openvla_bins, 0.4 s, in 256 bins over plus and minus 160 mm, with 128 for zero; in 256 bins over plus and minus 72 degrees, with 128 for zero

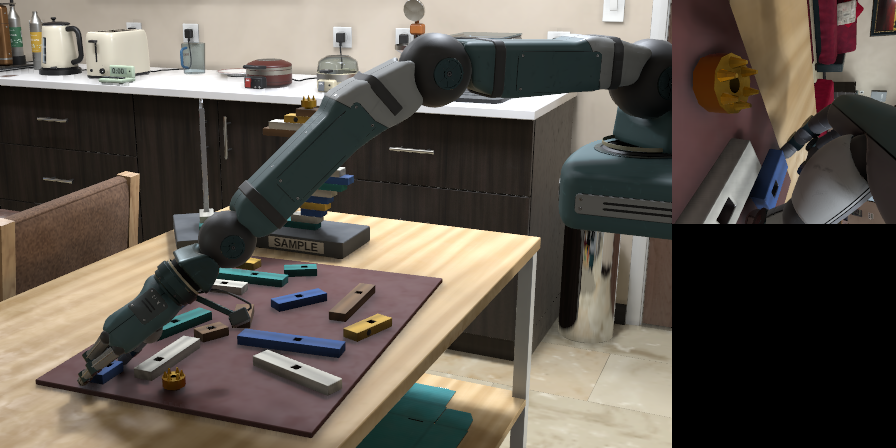R -306 190 1184, -55 64 54, -52 24 -82, 38, tips 15 10 124, 15 83 125, 6 43 74. Base. Camera 526, -1 -96 -27

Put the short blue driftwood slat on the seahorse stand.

128 128 128 128 128 128 67 128 134 128 128 122 128 128 128 128 128 128 128
